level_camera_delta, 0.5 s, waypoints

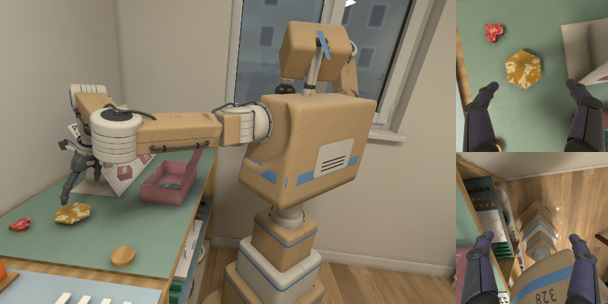R 277 232 1103, -1 100 -4, 97 0 -24, 126, tips 0 -75 146, 0 74 147. L -423 411 628, -31 94 12, 18 -6 98, 118, tips 0 67 146, 0 -67 147. Base. Camera 530, 3 37 93, 100 -8 0

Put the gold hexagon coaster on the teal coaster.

R500500500500500500500i500500501 L482509476493491503499t500500500 B500500500
